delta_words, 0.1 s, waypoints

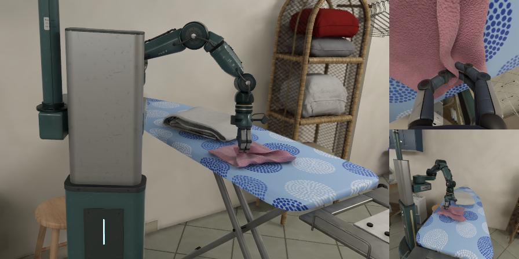R 190 446 1284, 4 99 -16, 22 -17 -96, 0, tips 0 -6 120, 10 7 122, -10 7 121. Camera 1385, 2 29 96, 100 -6 0

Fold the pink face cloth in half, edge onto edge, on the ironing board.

R left 12 down 6 away 5 ccw 5t500516491i500487494m500488495
